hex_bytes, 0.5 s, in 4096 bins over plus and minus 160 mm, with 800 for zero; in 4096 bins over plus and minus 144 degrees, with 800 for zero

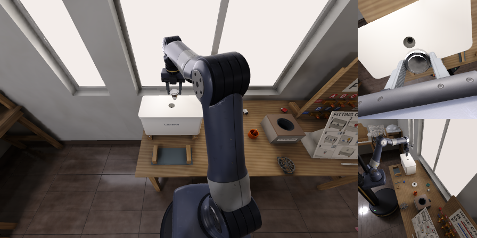R -23 458 556, 1 100 -1, 100 -1 -6, 49. Base. Camera 802, 0 78 63, 100 0 0

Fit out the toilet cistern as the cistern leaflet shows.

89B7167FA8038037D49C6800800800
